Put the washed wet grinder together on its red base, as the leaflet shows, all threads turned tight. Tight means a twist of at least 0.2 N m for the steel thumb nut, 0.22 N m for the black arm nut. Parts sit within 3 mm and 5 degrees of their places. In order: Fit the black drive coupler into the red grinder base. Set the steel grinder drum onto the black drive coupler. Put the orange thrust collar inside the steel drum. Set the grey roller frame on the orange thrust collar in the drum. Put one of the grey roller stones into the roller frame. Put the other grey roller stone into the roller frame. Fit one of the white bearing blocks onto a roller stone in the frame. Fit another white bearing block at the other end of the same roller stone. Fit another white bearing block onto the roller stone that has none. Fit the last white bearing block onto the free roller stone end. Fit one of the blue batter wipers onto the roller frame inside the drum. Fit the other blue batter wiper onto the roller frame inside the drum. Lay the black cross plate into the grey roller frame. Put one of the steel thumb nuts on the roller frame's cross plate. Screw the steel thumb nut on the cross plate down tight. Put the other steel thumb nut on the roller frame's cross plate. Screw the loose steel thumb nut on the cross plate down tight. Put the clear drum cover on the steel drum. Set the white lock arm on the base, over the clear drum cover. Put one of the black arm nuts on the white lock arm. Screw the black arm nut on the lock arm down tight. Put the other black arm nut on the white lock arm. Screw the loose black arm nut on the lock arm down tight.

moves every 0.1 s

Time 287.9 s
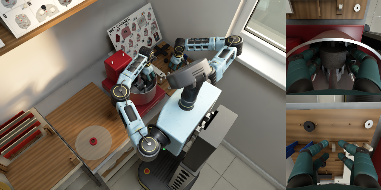C558 R553805494500600500431500428022t519481632i519519631m481519631r481481631e622726470 L501783457500600500572500430062t519538631i519460631m481460631r481538631e471724386

hold
hold
hold
L501503498
L501509498
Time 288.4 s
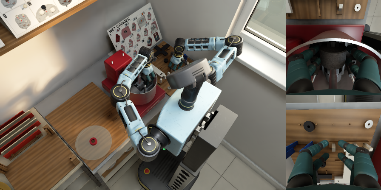C558 R553805494500600500431500428022t519481632i519519631m481519631r481481631e622726470 L501783457500600500572500430062t519538631i519460631m481460631r481538631e471724386

L501513498
L500514498
L500514498
L500514498
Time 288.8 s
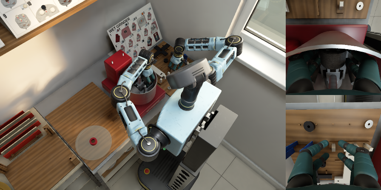C558 R553805495500600500431500428022t519481632i519519631m481519631r481481631e622726470 L501789457500600500572500430062t519538631i519460631m481460631r481538631e471727386

hold
L501503498
hold
hold
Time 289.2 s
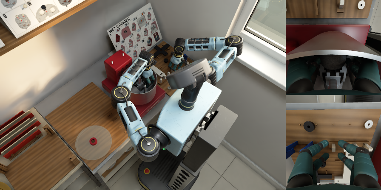C558 R553805494500600500431500428022t519481632i519519631m481519631r481481631e622726470 L501791457500600500572500430062t519538631i519460631m481460631r481538631e471728386

R500508498 L500502498t500493500i500512499m500513499r500488499
R500515498t500501499i500499500m500499500r500501500 Lt500498500i500504500m500504500r500496500
R500520498 Lt500501500i500499500m500499500r500501500
R500519498500499501500t500501500 Lt500503500i500497500m500497500r500503500
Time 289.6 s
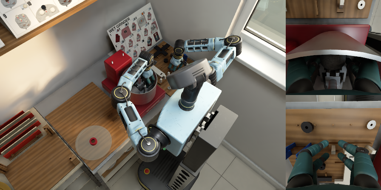C558 R553809494501600500431500428021t519482631i519519631m481519631r481482631e621727471 L501791457500600500572500430064t519539631i519459631m481459631r481539631e471728386

R500513498 Lt500505500i500496500m500496500r500505500
hold
Lt500503500
Rt500506500i500495500m500495500r500505500 Li500499500
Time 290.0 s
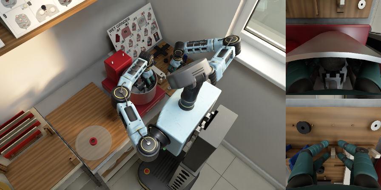C558 R553812494500600500431500427020t519482631i519518631m481518631r481482631e620727471 L501792457500600500572500430072t519544631i519455631m481455631r481543631e471728386

Lr500501500
Ri500495500m500495500r500505500
Rt500503499i500496499m500496499r500504499
Rt500506498i500491497m500491497r500509497
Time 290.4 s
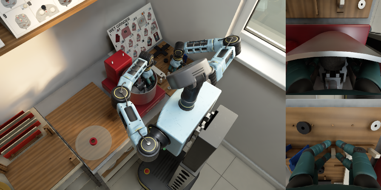C558 R553812494500600500431500427009t519488631i519513631m481513631r481487631e620727471 L501791457500600500572500430073t519544631i519455631m481455631r481544631e471728386

Rt499500500i500499500m500498500r500502500
Rt500499501
hold
Rm500498500
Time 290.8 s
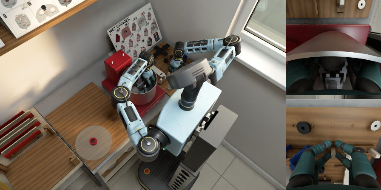C558 R553812494500600500431500427007t519488631i519511631m481513632r481487631e620727471 L501791457500600500572500430073t519544631i519455631m481455631r481544631e471728386

hold
Rr500502500
Rm500497499r500503499 L500492498
L500479498
R500492499 L500465498
R500479498r500503499 L500455497500499500500
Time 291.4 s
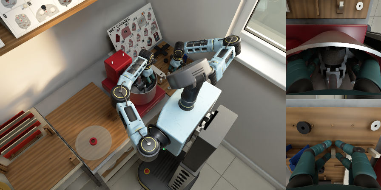C558 R553812494500600500431500427007t519488631i519512631m481513632r481487632e620727471 L501788457500600500572500430073t519544631i519455631m481455631r481544631e471725386

R499464497500501500500m500497499 L497448493500497500500t500497500i500504500m500504500r500496500
R497453495500503500500r500504499 L493442487500493500500t500493500i500510500m500510500r500491500
R490446490500507500500 L487443478500488500500t500498500i500503500m500503500r500498500
R480441483500512500500m500496499 L479450468500481500500t500493500i500510500m500510500r500490500
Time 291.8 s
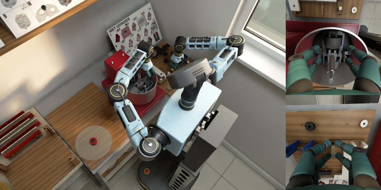C558 R552798493499600500429500430007t519488631i519512631m481513632r481487632e623725469 L499768453500600501576501435063t519540631i519461631m481461631r481539631e467716383

R471440476500518499500 L474464460499477500500t500497500i500503500m500503500r500497500
R464439470500523499500m500496498 L471479455499474500500t500492500i500510499m500510499r500489499
R461440467500526500500r500504498 L470491454499473500500t500498500i500503500m500503500r500497500
R459440465500527500500 L470497454499472500500t500494500i500509499m500509499r500491499
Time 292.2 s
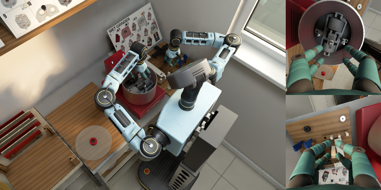C558 R541777485500600501414500449007t519488631i519512631m481512631r481487632e617726474 L490758440499600502591501459050t519534631i519468631m481468631r481531631e455711371

R459440465500527500500r500505498e452498527 L470499454499472499500t500498500i500503500m500503500r500497500e478499475
R459440465499527500500e445493527 L470500454499472499500t500494499i500508499m500508499r500492499e472499458
R459439465500528500500m500495498 L470501453499472499500t500498500i500502500m500502500r500498500e474499455
R459439464499528500500 L469500452499472499500t500494500i500508499m500508499r500492499e476500453
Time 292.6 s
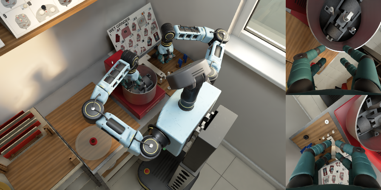C558 R527757473500600501402500478007t519488631i519512631m481513631r481488631e600724483 L480758425500600501600500491039t519529630i519474630m481474630r481526631e444711357

R457442462500528501500e435471511 L469501452499473500500t500500501i500500501m500500501r500499500
R454447460500530501500e439457502 L469500453499472500500t500495499i500507499m500507499r500493499
R450458457500533501500r500505498e440451494 L468500450499470500500t500496500i500500501m500500501r500500501
R445471454500537500500e437456488 L464500444499466499500t500496499i500505499m500505499r500495499
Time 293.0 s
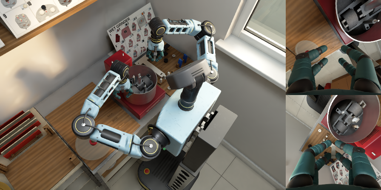C558 R512739461500600501401500513007t519488631i519512631m481512631r481488631e578712485 L469758409500600501597500524030t519525630i519478630m481478630r481521630e438711339

R441484450500540501500m500495499e434465483 L461501440499464499500t500499501i500498501m500498501r500502501
R438494448500541501500e433472477 L460501439499464499500
R444510453501537502500 L465501446499468500500r500503501
R457532463500529502500m500494498 L473501456499474500500
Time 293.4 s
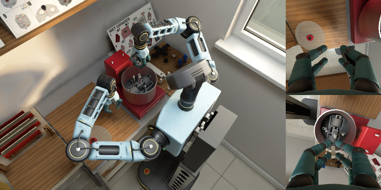C558 R491736445501600501417500556007t519488631i519512631m481513631r481488631e556701478 L456758390500600502580499560030t519524631i519477631m481477631r481522631e437714316

R473550476500519502500r500506498 L483500471498482500500
R488559489
R497557497
R501551500 L501500500
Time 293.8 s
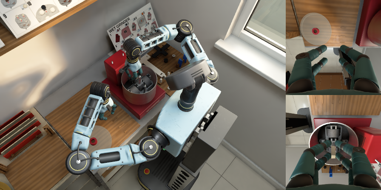C558 R484751439501600502427500568007t519488631i519512631m481512631r481488631e549707477 L451758382500600501569499572031t519524631i519477631m481477631r481523631e438715308

R501543499e500516505
R501537498e500514504
R501528498e499509502
R502516499
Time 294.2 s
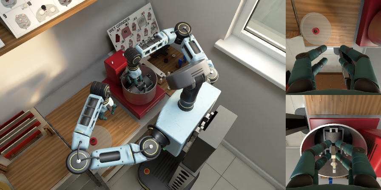C558 R484767438500600501427499569007t519488631i519512631m481512631r481488631e549712479 L451758382500600500569500572031t519524631i519477631m481477631r481523631e438715308

Rm500493497
hold
R501500500
hold
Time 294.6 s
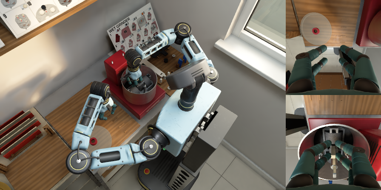C558 R484769439500600501427499569007t519488631i519512631m481512631r481488631e549712479 L451758382500600500569500572031t519524631i519477631m481477631r481523631e438715308

Rr500507498
hold
R502499500
R502500501 L502499501
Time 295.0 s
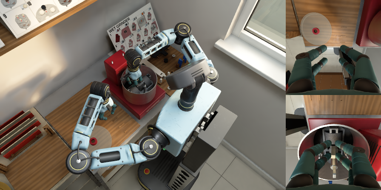C558 R484769439500600501427499568007t519488631i519512631m481512631r481488632e549712479 L451758382500600500569500572031t519524631i519477631m481477631r481523631e438715308

hold
hold
Rr500507497
L501500500
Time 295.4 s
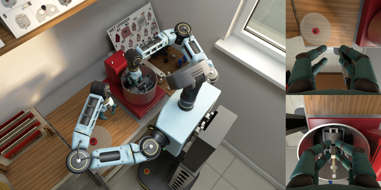C558 R484769439500600501427499568007t519488631i519512631m481512631r481488632e549713479 L451758383500600500569500572031t519524631i519477631m481477631r481523631e438715309

hold
Rr500507497
R501500500500501500500
R501502500499501499500
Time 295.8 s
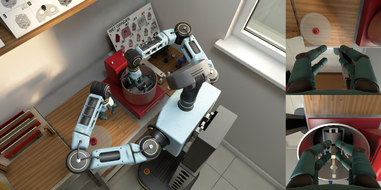C558 R484769439500600501427499569007t519488631i519512631m481512631r481488631e549713479 L451758383500600500569500572031t519524631i519477631m481477631r481523631e438715309

R501505501
R501506501499500499500r500508497
R501506501
R502505501
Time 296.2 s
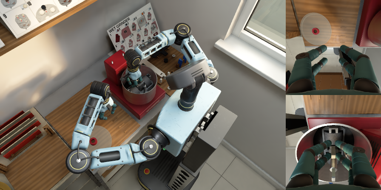C558 R484771439501600500428501569007t519488631i519512631m481512631r481488631e549714479 L451758383500600500569500572031t519524631i519477631m481477631r481523631e438715309

R502505500
R502506500
R502505500
Rm500493497
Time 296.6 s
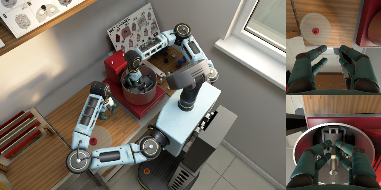C558 R485773439501600500428501569007t519488631i519512631m481512631r481488631e549715479 L451758383500600500569500572031t519524631i519477631m481477631r481523631e438715309

R501501500
hold
Rm500492498
hold
R501500499
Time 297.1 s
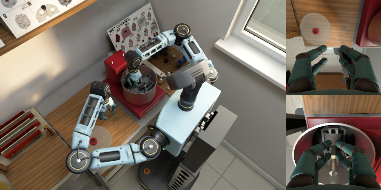C558 R485774439501600500428501569007t519488631i519512631m481512631r481488631e549715479 L451758383500600500569500572031t519524631i519477631m481477631r481523631e438715309

R501505499
R501511499m500492497
R502516500
R502517500
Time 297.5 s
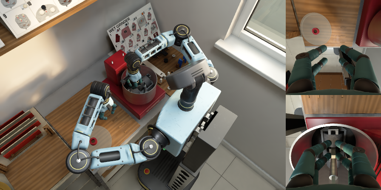C558 R484777439501600500428501569007t519488631i519512631m481512632r481488631e549716479 L451758383500600500569500572031t519524631i519477631m481477631r481523631e438715309

R502512500
hold
hold
hold
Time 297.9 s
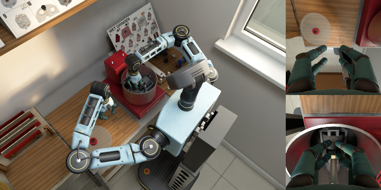C558 R485780439501600500428501569007t519488631i519512631m481512631r481488631e549718480 L451758383500600500569500572031t519524631i519477631m481477631r481523631e438715309

Rt500491500i500508500m500501497r500499498
Rm500503497r500498498
Ri500507500m500504497r500497498
Rm500504499r500496499
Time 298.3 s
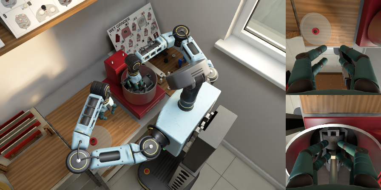C558 R485780439501600500428501569022t519480631i519518631m481514629r481486629e549718480 L451758383500600500569500572031t519524631i519477631m481477631r481523631e438715309

Rm500505501r500495501
Rm500504502r500495501
Rm500503502r500497501
Rr500498501
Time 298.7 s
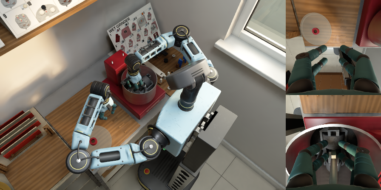C558 R485780439501600500428501569024t519480631i519520631m481520631r481480631e549718480 L451758383500600500569500572031t519524631i519477631m481477631r481523631e438715309

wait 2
R501487500
R501474500
R501460499
R502453499e501480496
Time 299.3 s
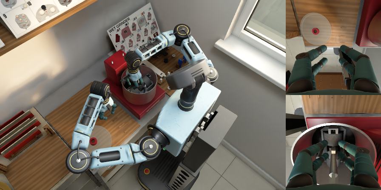C558 R485775439501600500428501569024t519480631i519520631m481520631r481480631e549715479 L451758383500600500569500572031t519524631i519477631m481477631r481523631e438715309

R502444500e501475494
R504440503500498499500
R516448514500488499500
R530462527500477500500
